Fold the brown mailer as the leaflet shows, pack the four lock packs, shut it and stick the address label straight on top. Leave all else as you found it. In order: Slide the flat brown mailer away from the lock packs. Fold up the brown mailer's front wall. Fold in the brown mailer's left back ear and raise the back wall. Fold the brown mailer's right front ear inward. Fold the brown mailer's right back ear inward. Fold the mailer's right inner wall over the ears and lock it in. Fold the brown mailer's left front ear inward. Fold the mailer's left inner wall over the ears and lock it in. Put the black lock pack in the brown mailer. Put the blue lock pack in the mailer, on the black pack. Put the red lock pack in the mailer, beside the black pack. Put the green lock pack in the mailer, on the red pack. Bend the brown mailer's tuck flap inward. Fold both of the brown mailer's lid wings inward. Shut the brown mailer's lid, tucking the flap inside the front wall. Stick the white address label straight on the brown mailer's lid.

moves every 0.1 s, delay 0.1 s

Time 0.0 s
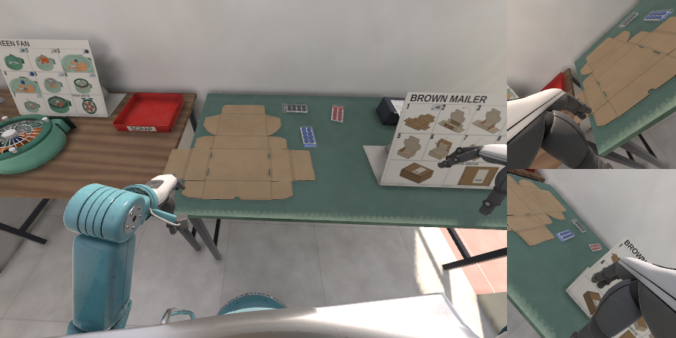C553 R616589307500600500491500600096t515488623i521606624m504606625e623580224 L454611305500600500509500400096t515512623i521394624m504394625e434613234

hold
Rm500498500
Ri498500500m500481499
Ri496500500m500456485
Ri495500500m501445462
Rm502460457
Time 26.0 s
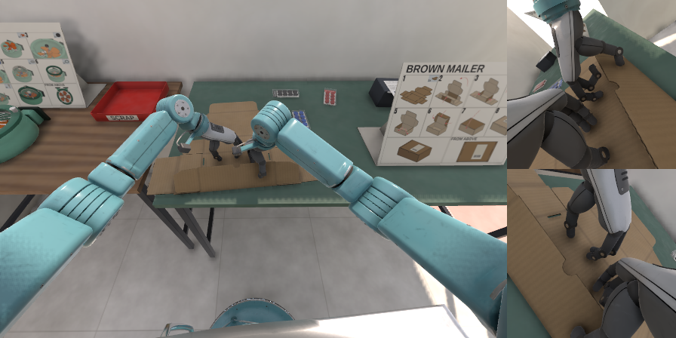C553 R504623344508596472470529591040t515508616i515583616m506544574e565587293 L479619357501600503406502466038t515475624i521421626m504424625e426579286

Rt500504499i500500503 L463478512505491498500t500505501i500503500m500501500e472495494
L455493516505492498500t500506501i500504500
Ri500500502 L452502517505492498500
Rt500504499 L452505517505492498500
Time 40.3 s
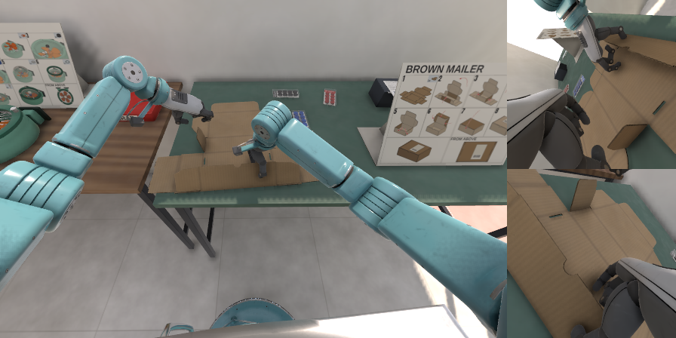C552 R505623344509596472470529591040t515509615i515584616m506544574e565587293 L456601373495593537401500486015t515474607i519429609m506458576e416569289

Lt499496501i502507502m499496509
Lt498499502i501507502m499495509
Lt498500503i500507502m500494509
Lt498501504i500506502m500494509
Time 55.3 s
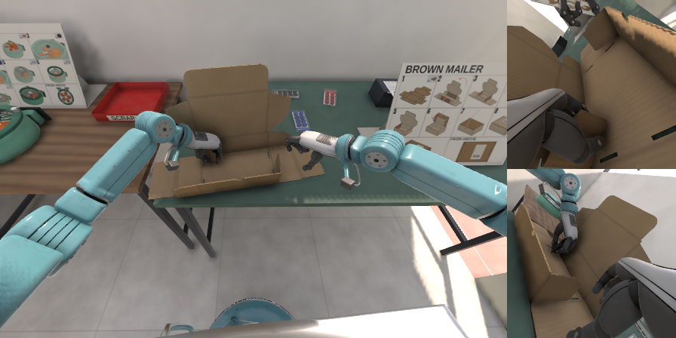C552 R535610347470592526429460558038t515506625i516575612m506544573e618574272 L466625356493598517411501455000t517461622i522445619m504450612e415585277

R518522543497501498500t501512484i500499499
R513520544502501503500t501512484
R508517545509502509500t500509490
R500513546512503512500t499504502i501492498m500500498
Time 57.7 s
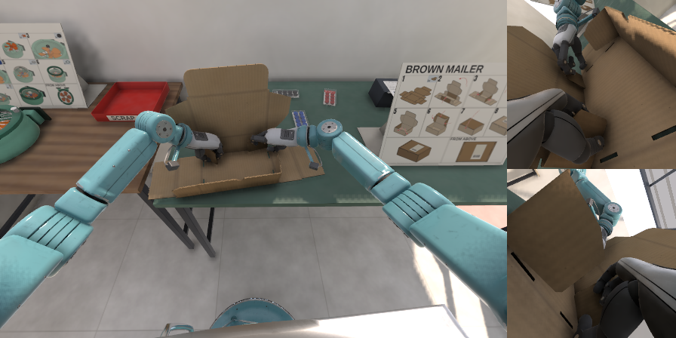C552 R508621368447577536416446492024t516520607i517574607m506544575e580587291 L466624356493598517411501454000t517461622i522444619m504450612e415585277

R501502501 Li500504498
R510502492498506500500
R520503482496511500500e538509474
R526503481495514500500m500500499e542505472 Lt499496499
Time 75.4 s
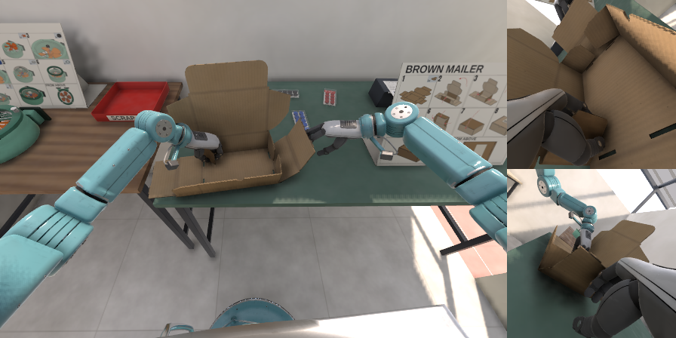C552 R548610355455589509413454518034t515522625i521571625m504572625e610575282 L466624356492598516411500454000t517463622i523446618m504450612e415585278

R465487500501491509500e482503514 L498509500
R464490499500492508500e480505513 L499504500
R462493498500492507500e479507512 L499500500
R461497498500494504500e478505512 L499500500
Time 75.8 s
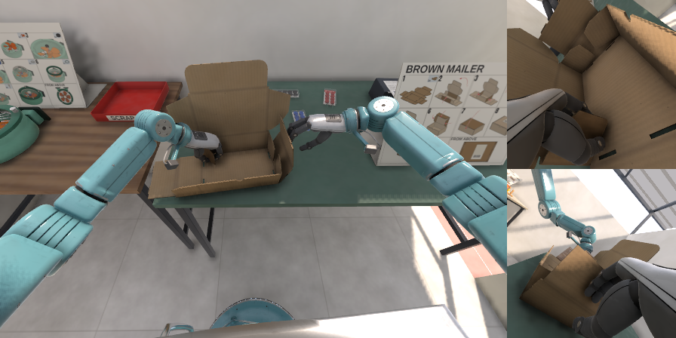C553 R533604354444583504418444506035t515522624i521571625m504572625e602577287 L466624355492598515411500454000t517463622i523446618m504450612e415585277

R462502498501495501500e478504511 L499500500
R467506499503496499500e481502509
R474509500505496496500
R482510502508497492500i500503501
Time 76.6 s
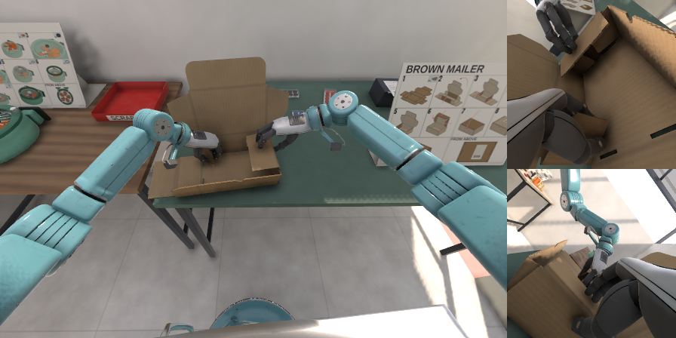C552 R513608355456589513410458487038t516520625i521574626m504572625e591577294 L465624356492598516411500454000t517464623i522447618m504450612e414585277

R495517503515501488500i501498499
R496522504516502489500t498504499i501496499
R497527504517503489500t499506499i500493499
R498533505517503490500t499511499i500489500m500498500
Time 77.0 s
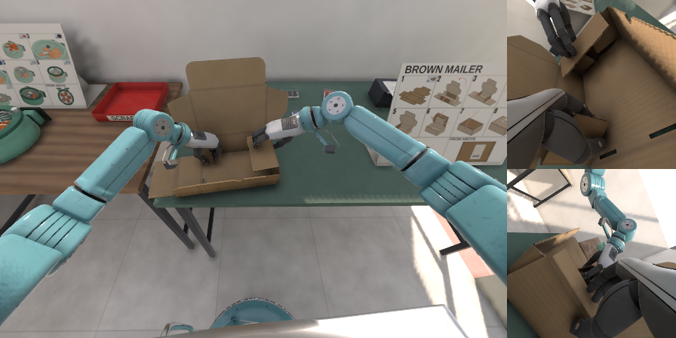C552 R512608357467588533406472481044t516517625i521581625m504572625e593575294 L465624356492598516411500454000t516464623i522447618m504450612e414585278

R499539506517503490500i501487500
R500546507517503490500t499513498
R500502503496499500500t499515498i503483499 L499503504
Rt500516498i504481499m501497501
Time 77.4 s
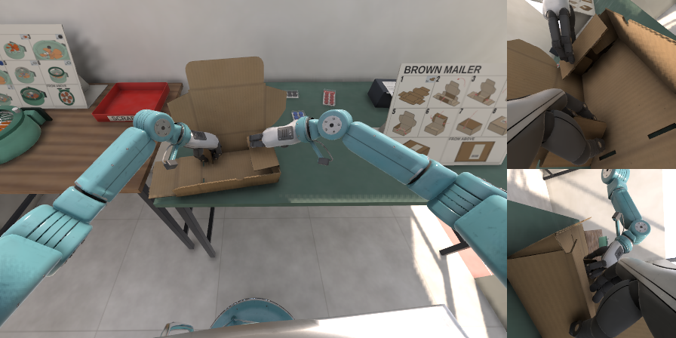C552 R511610359470578555405478479048t516516625i517586625m503572624e597578290 L465624356492598516411500454001t516464623i522447618m504450612e414585278

R501500502488498500500
Rt500518497i504479498
R498502502495499498500
Rt500517496i502484498m500498499
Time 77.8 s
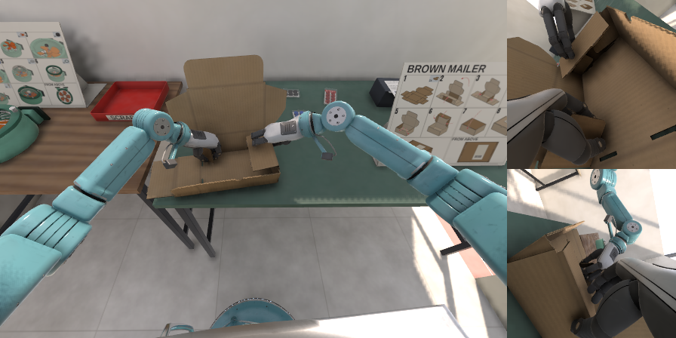C553 R511608357467583546406474480041t516518625i519580625m504569625e597577290 L465624355492598515411500454001t517464623i522447618m504450612e414585277

Rt500518496i502483498m500498499 Lt500496499
R500504500499500498500t500519496i501484498 L501502500i499503499
R502498500493500500500t500513498i501488499m500503501
R504491501486501501500t499497500i501500500m500514502 Lt500496499
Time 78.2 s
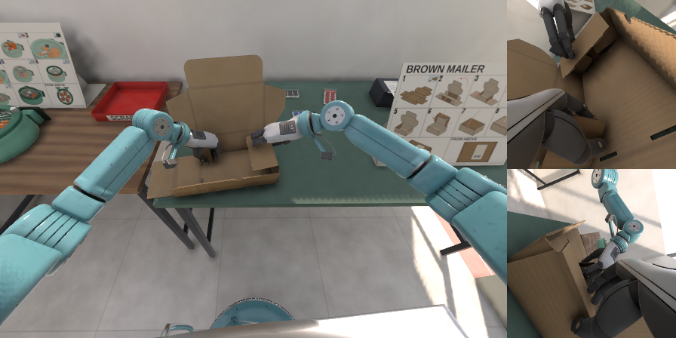C552 R512608358468584543405474481036t516521624i519577625m504568624e596576291 L465624356492598516411500454001t516465623i522448618m504450612e414585277

R506487501482504501500t499483500i502514500m500522501 L501504500
R506487500482507500500t499479500i501519500m500519500 L500507500t500496499i500503498
R507491494483510499500i501516499m500512500 L500510500
R507494489485512498500i501509499m500505500 L500512500
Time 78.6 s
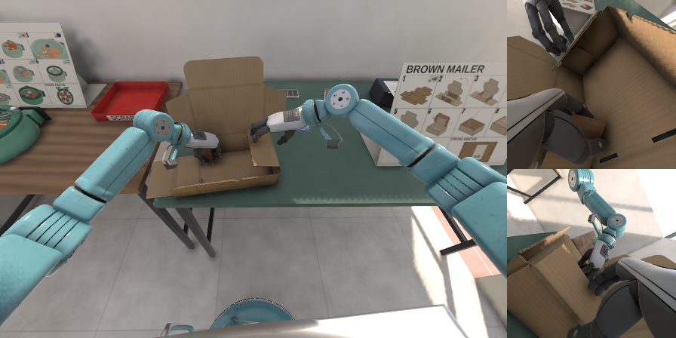C552 R514603356470592524405470496073t515503624i521592625m504591625e596572294 L465624356492598516411500454001t516465623i522448618m504451612e415585277

R506496487487514498500t500498500i501505499 L500516499
R505499485488516498500 L499519499
R504500483489517498500i501500500
R504501483491518498500i500498500 L499519500i500504498
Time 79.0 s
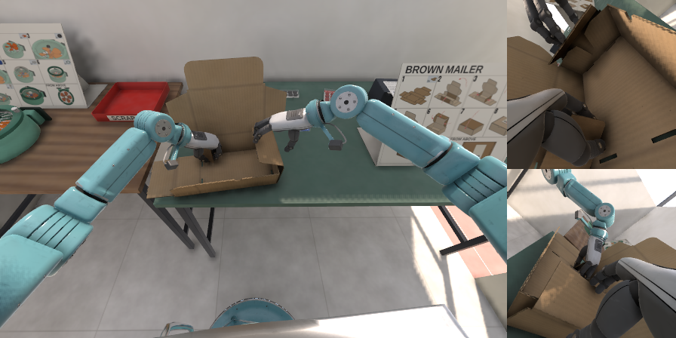C552 R517602349477596514406474523079t515501624i522598624m504592625e602570292 L465625357492598517411500454001t516465623i522448617m504451612e415585278

R503501483493518499500i500497501
R502501483494519500500i499497501
R501501484494519500500i500496501
R499501485496519500500
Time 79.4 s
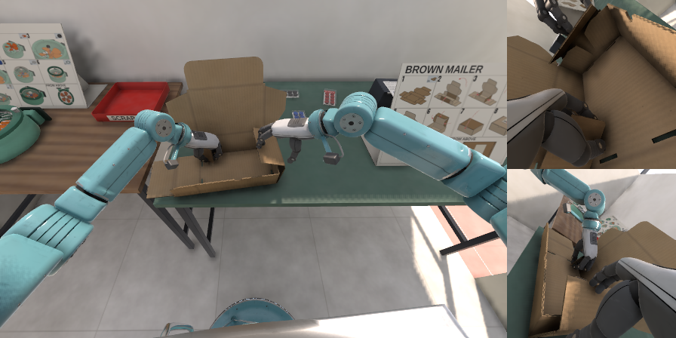C552 R518601342481597511414478546078t515501624i521596625m504592625e607570288 L465625357492598516411500454001t516466623i523448617m504451612e415585278

R498502487498519500500i500496500
R496502489500520501500e498509495
R495503491502520502500i500496500
R494504492504519503500
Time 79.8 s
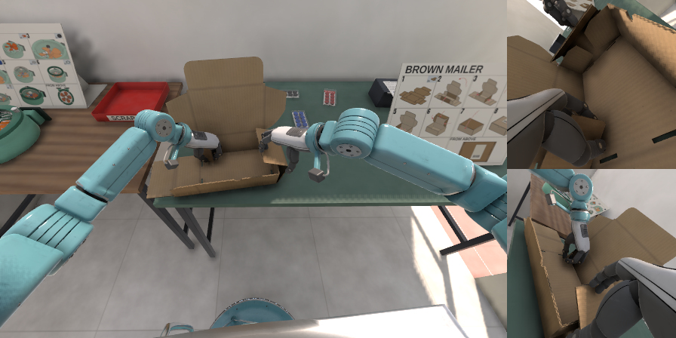C552 R517601336483597515431478569077t515501624i521593625m504592625e608573285 L465625357491598516411500454001t516466623i523448617m504451612e415585278

R495506495507516505500
R495507498510514507500
R496508502513510508500i500499501
R496509506515506509500
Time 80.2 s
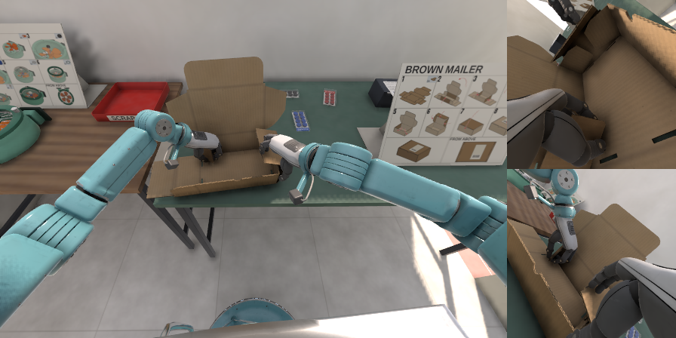C552 R515604334479592533452461579075t515501624i521590625m504592625e605584278 L465625357491598516411500454001t516466623i523448617m504451612e415585278

R497508509512503507500
R498506512507500504500
R499505514505499502500i500501500
R499505514504499501500
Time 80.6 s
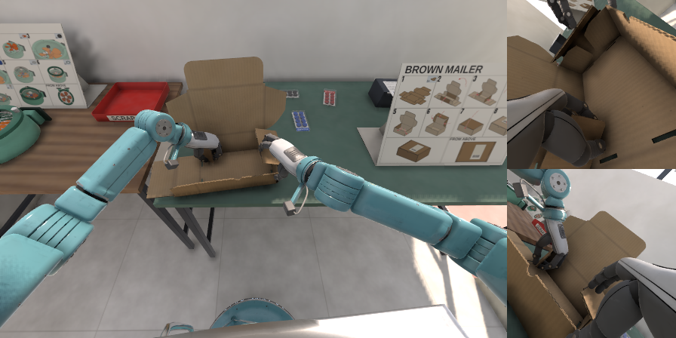C552 R514605338473585545457447573076t515501624i521591626m504592625e605589273 L465625357491598516411500454001t516466623i523448617m504451612e415585278

R498506511499497499500i501501499
R497507507494495497500t500501500i501501499
R497509505492494496500
R497510504492495495500i500501500
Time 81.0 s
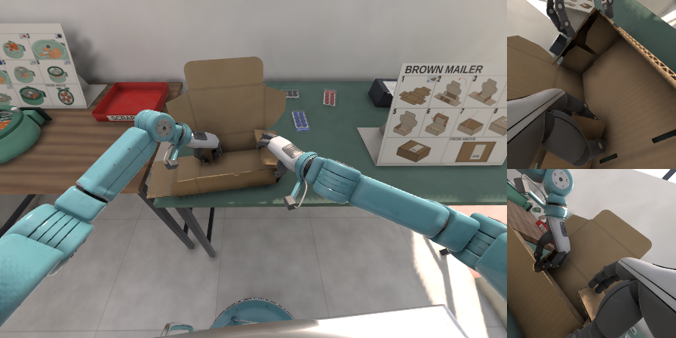C552 R512607340473588539451452573076t515501624i522592625m504592625e605586276 L465625357491598516411500454001t516466623i523448617m504451612e415585278

R498510504492495495500
R497511504492495495500t499502500i499500500
R497511504493496495500
R498512504494497495500
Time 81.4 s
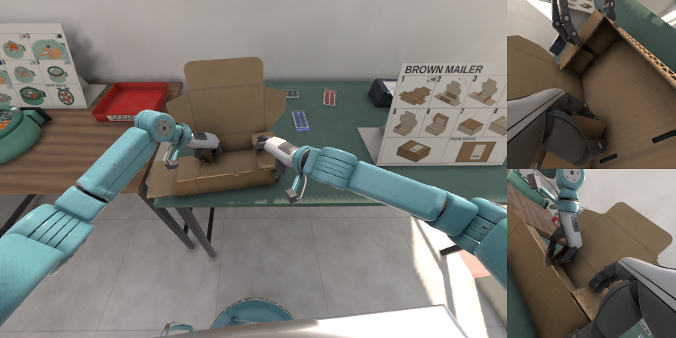C552 R511610341476592530444462574077t515501624i521593625m505594625e604583280 L465625357491598516411500454001t516466623i523448617m504451612e415585278

R499512504495498497500m499497501
hold
Rm498494501 L499519500
Rm498493501
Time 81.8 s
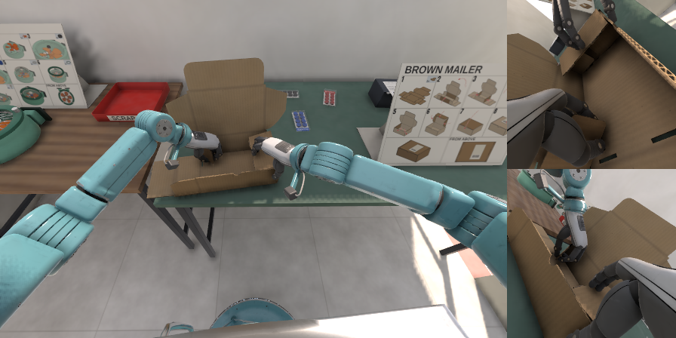C552 R511611341478594527441465573078t515501624i521592625m505596625e603581283 L465625357491598516411500454001t515465623i523448617m504451612e415585278

hold
R502508504497501498500m497492501
Rm497491501
Rm497490501
L499517500
Rm498489501 L499512500
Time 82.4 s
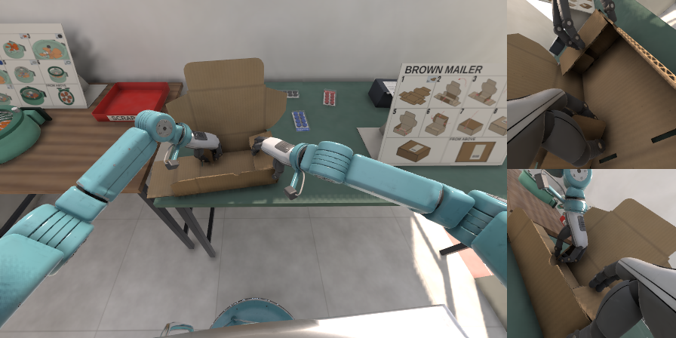C552 R510611341478594526440466572078t515501624i521592625m504596625e603581283 L465625357491598516411500454001t515465623i523448617m504451612e415585278

Rt500503500 L499507500
Rm498489501 L499501500
R504509503t500504501m498489501 L500498500
Rm498489501
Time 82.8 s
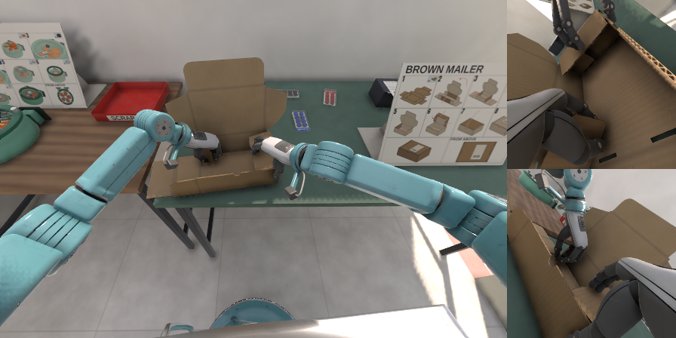C552 R510611340478594526440465572078t515500624i521592625m504594625e604581282 L465624356491598515411499454001t516465623i523448618m504451612e415585277

Rt500505501m498488501 L501498501
Li500502499
L500499501t500496499m500501499
Rm500489500
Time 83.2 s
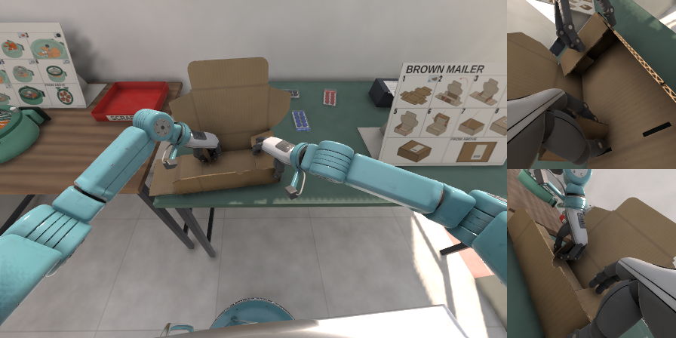C552 R511611341478594526440466573077t515501625i521592625m502593626e603581282 L465624356492598516411500454001t516466624i523450617m504450612e414585277

Lt499505500i501496503m499496505
Rm501489500 Lt499511499i501490502m498488506
Lt499516500i500487505m500487507
Lt499507500i500488503m500487505
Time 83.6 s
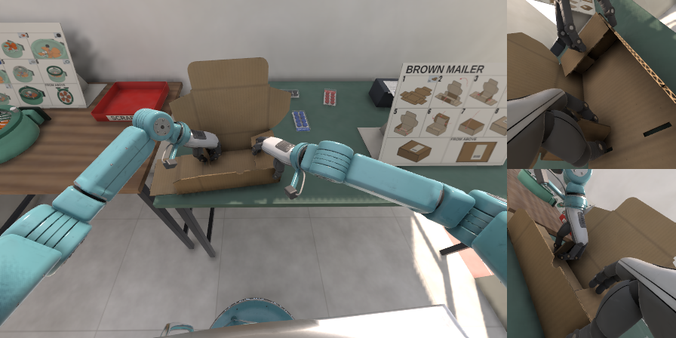C552 R511612341479594526440466573076t515501625i521592625m503593626e603581282 L465623356492598516411500454010t515470623i524446619m503445616e414585277

Rt500504500 Lt500498500i501490502m499490503
Lm499495501
Rm501488499 Lt501493500i501498500
Lt501491500
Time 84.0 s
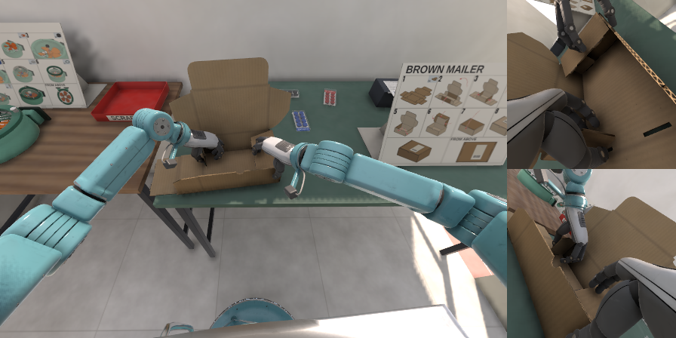C552 R511612341479594526441467573076t515501624i521592625m504593626e603581282 L465624356492598516411500454028t514475623i525431622m502431621e414585277

Lt502491501
Rt500505500
Lt501498501
Lt499505500
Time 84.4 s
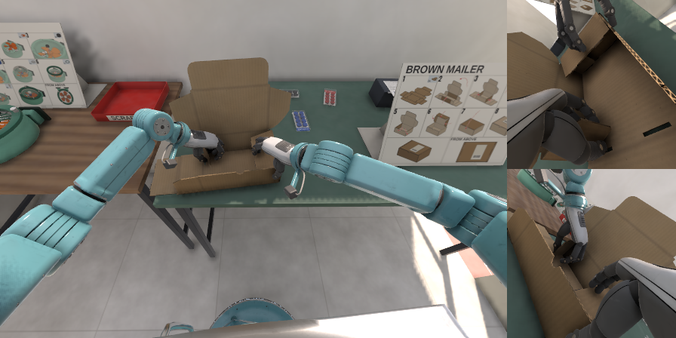C552 R511612341479594526441467573076t515501624i521592625m505592625e603581282 L465624356492598516411500454020t516467624i525432622m502431621e414585277

Lt498510499
Lt499507499
Rm499490499 Lt500502499
Rt499504501 Lt500499500
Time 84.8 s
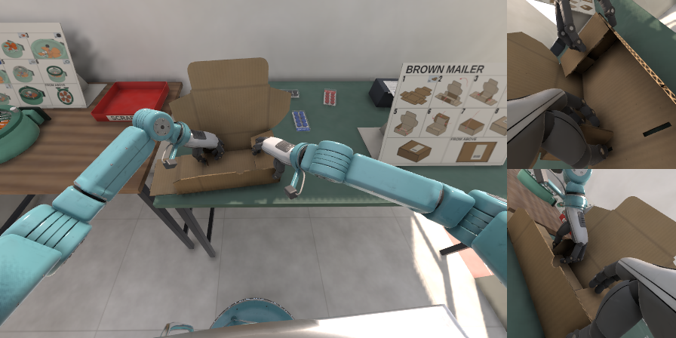C552 R511612341479594526441467573076t515501624i521592625m505592625e603581282 L465624356492598516411500454028t515475624i525432622m502431621e414585277

L499496500500499500500t500498500
Rm499490500 L498489500500497500500t500497500
L496484500500495500500
L496484500500494500500t500499500
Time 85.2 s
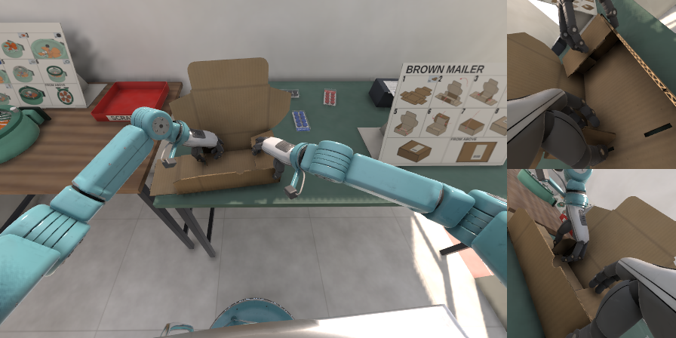C552 R511612341479594526440467573076t515501625i521592625m504592625e603581282 L465621355492598516412500453026t515473624i525432622m502431621e414584277

L497488500
Lt500501500
L499500500499499500500
L500501500
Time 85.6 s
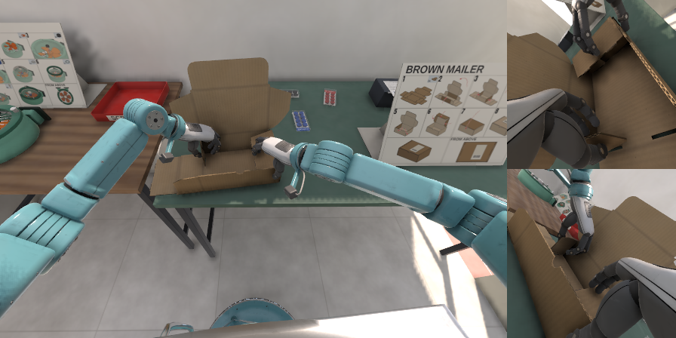C552 R511612341479594525440467573076t515501625i521592625m504592625e603581283 L463616355491598515415500448026t515472624i525432622m502431621e412583277

hold
hold
Rt500504500 Lt501493501i497506501m502506501
Lt502484498i497512496m503511495
Lt502481496i497512496m502511495
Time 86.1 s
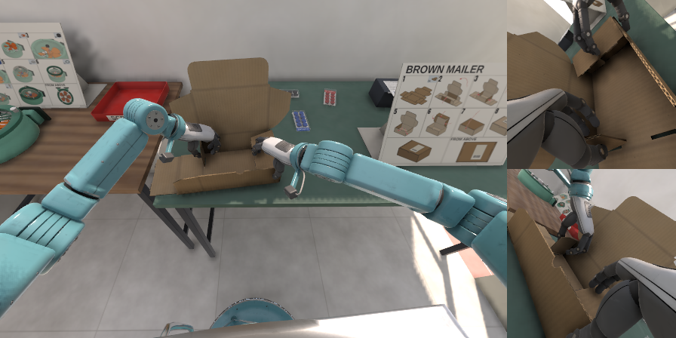C552 R511612341479594525440467573076t515501625i521592625m504592625e603581283 L463616355491599515415500447024t515472624i524433622m502433621e412583277

Rm500490500 Lt503477491i498512495m501511494
Rm500490501 Lt503478490i499511495m500510494
Lt503478489i499511494m500510493
L500500501t503477487m501510493
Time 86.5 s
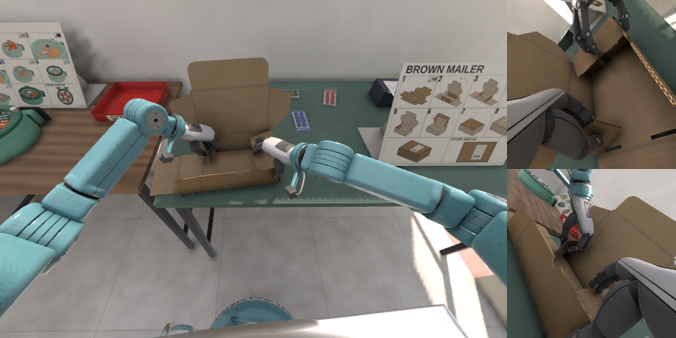C552 R511612341479594526440467573076t515501624i521592625m504592625e603581282 L463617355491599515415500447000t517457622i522444618m504443617e412583277

hold
Lt503477487
hold
hold
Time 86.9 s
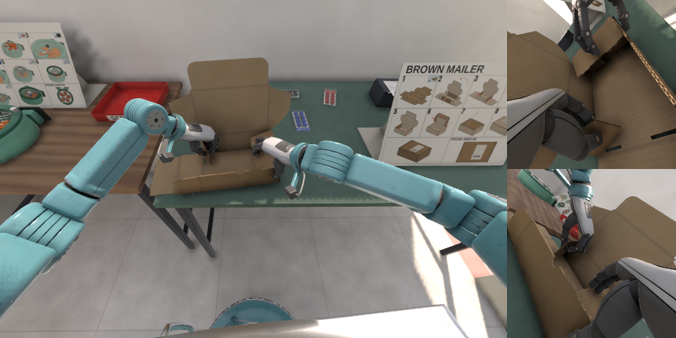C552 R511612340479594526440467573076t515501624i521592625m504592626e603581282 L463617355491599514415500447000t517456621i521444618m506443616e412583277

hold
Rm499491499
L500498500
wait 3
R501505500 L501502499
Rm500491500 L501503498
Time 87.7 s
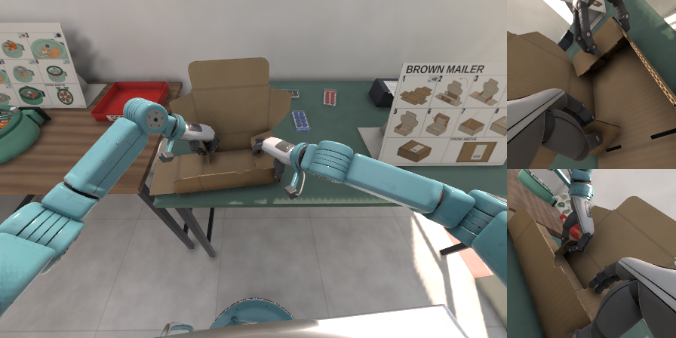C552 R511612340479594526440467573076t515501624i521592625m504592625e603581282 L463616355491599514415500447000t517456621i521444618m506443616e412583277

L501505497
R500504500 L501506496
R498503500 L501506496
R497502500m500498500 L500506498
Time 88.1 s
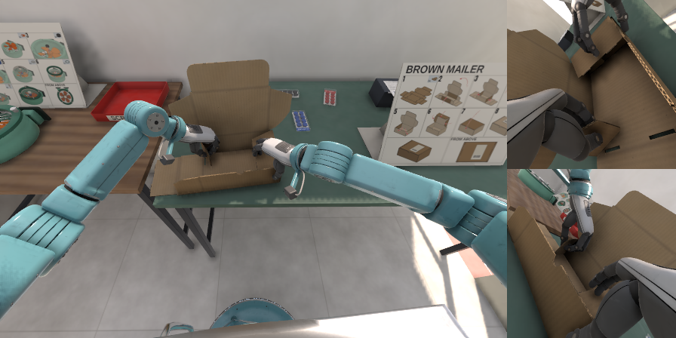C553 R511613340479595525441468574071t515503624i521592625m504586625e603581283 L464618354491598515415500447000t517456621i521444618m506443616e412584276

R497503500t500502500m500500501 L500506499
R497504500m500502501 L500507499
Rm500503500e499499502
Rt500501501m500504500
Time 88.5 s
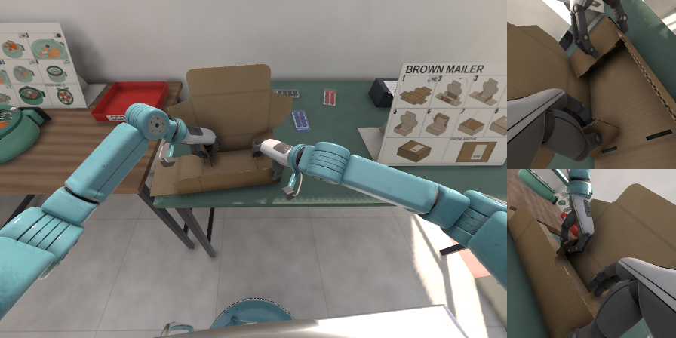C552 R510613340480595524441468574071t515503624i521592625m504586626e602582283 L464618354491598515415500447000t517456621i521445618m506444615e412585276

Rm500504500
Rm500504500
Rt500501500
Rt500500499
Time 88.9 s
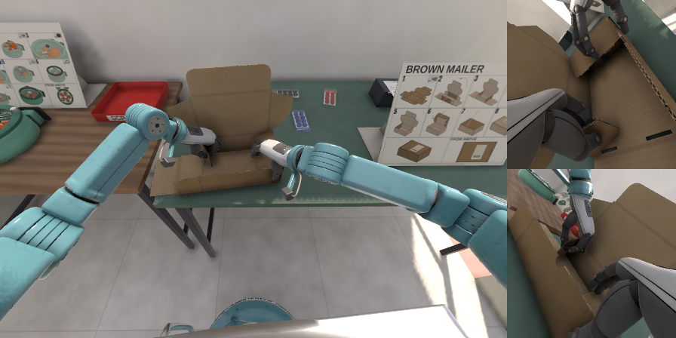C552 R510614340480595524441468574074t515503625i521592625m504592625e602581283 L464618354491598515415500447000t517456621i521445618m506444615e412585276

Rm499501500
R501500501499499499500t500493500i500506500m499508500
R503499500497496498500t499490500i500508500m499511500 L499507499
R505499501495492496500t499490499m500510499 L499508499
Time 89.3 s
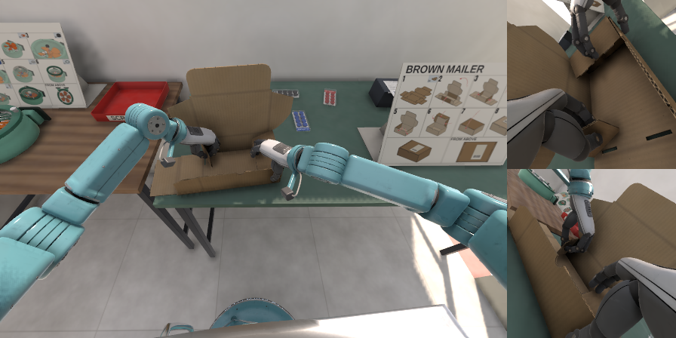C552 R510613340480595523440469574083t516498625i521596625m504597625e603580284 L464618354491598515415500447000t517456621i521445618m506444615e412585276

R507499502494488495500t500497499 L499509500
R508498503494485495500 L499509500
R508498505494484495500t500501500m500499500
R507498506495483496500m500497501
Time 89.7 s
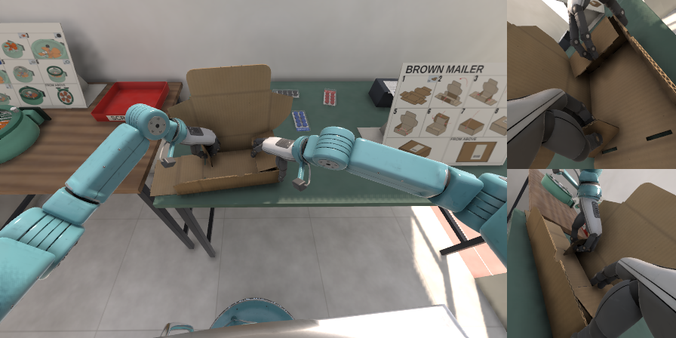C552 R513613340483598514427478565096t515492624i521600625m504606624e605573287 L464618354491598516415501447000t516457621i521445618m506444615e412585276

R507499507497483497500m500496501
R507500507498483499500t500501500m500495501
R506500508498482500500t500501501m500495501
R505501508499482500500m500495501
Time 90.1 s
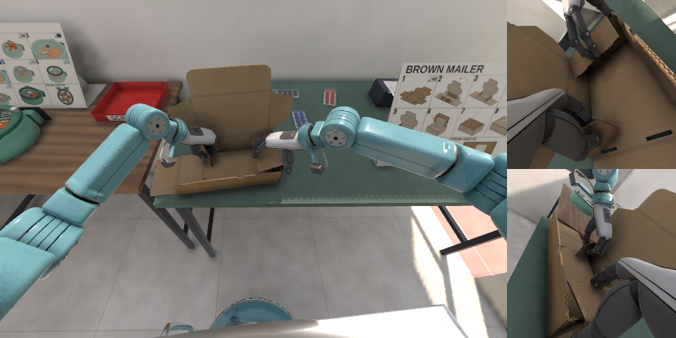C552 R516612342485599506413484546094t515493624i521600625m504604625e605566291 L464618354491598516415501447000t517456621i521445618m506444615e412585276

R505501509499482500500
R504501507500486501500t500501500m501496500
R501501504500493501500
R500501501m500496500
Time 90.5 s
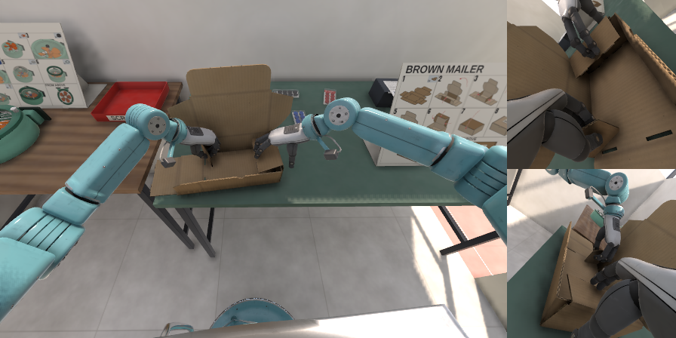C552 R518612345483599501404483524092t515494625i521600625m504601625e602565294 L464618354491598516415501447000t517457621i521445618m506444615e412585276

hold
hold
hold
hold
R499501505500493499500t500505500i500493500m500499500 Li500507497
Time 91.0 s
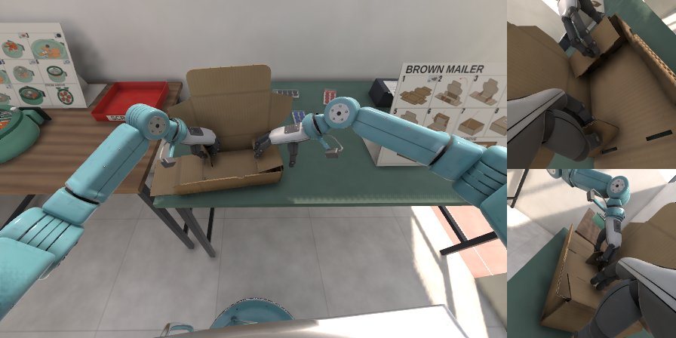C552 R518612345483598501404483522091t515494624i521600625m504600625e602566294 L464618354491598516415501447000t516457621i521445618m506444615e412585276

R498501509499487500500t500511500i500488500
R497500510499485500500t500511500i500487500m499500500 Lt501486493
R498500508500486500500t500510500i500500501m500501500
R499500506500488500500t500511499i500503500 Lm500506497
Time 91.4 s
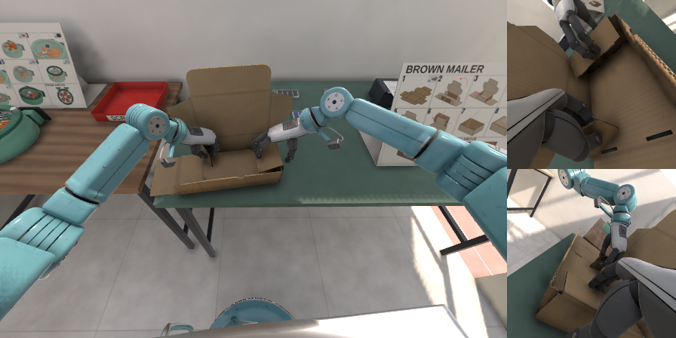C552 R517612348483598497402483505075t515505625i521590625m504599625e597566297 L464618354491598516415501447000t516457621i522445618m506444615e412585276

R498500505500490500500t500511500i500503500 Lt502485493i499506497m500505498
R496500503500493500500t500510500i500501500
R496500502t500498500i500499500m500499500 L499509499
R496501501500499500500t500501499i500495500m500496500
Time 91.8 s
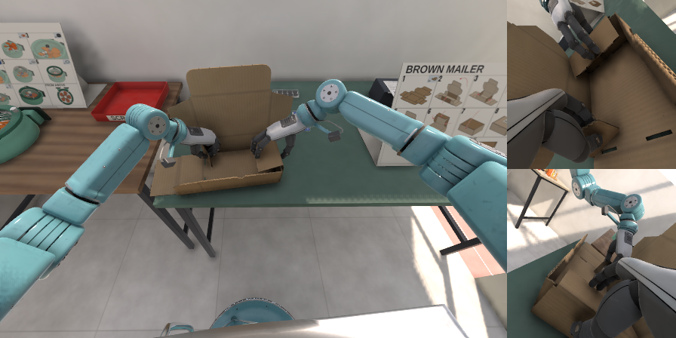C552 R516612349483598495402482493065t515517625i521594626m504600625e591566300 L464619354491598515415501447000t516457621i522445617m506444615e412585276

R497501501t500503499i500493500
R497501501t500507499i500494500m500496500e498496502
R497500501t500508499i500493500m500496500
R496500501m500496500
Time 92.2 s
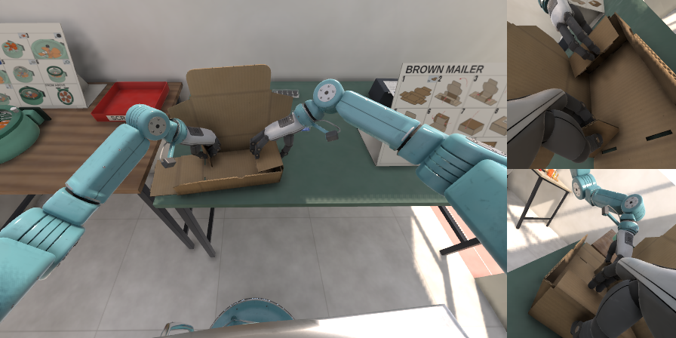C552 R515612349483598495402483492060t515516624i521588625m504595625e589565301 L464619354491598516415501447000t516457621i522445617m506444615e412585276

R495501501502500500500t500509499
R495502503506500501500t500511499i500496500m500497500
R496503505510499501500t500513499i500495500
R498505506513499501500t500514498i500494500m500497500 L499507499
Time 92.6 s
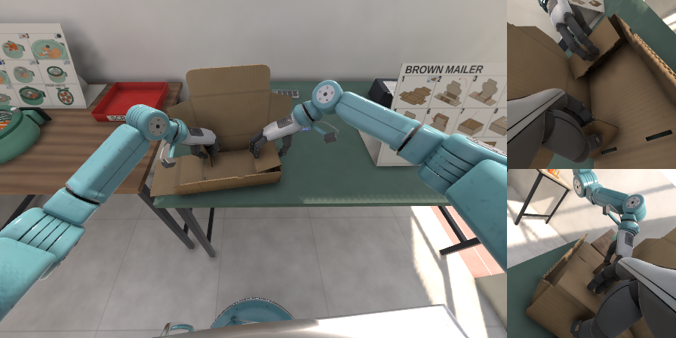C552 R514612350482598501402483491055t516518624i521585625m504591625e590566301 L464619354491598516415501447000t516457621i521445617m506444615e412585276

R498507507514500502500t499514498i499493500m500497500 Li499505498
R498508508515500502500t499515498i499493500m500496500 L500506499
R498509508515500501500t499515498i500493500m500496500 L500505499
R497509508515500501500t500515497i500492499m500495500
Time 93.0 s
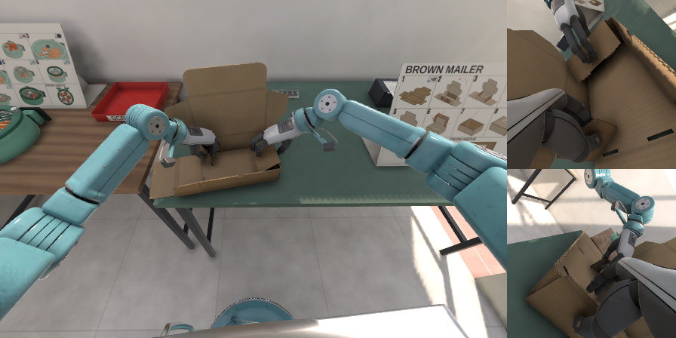C552 R514614354481596520402483488044t516524624i521580625m504587625e593568298 L464619354491598515415500447000t516457621i521444618m506445615e412585276

R498511507514500500500t501515497i500490499m500495500 Li500507497
R498512507514499499500t502516496i499489498m500495499 Li500505498
R498512506514499499500t502516496 L502505499
R498512504509499499500
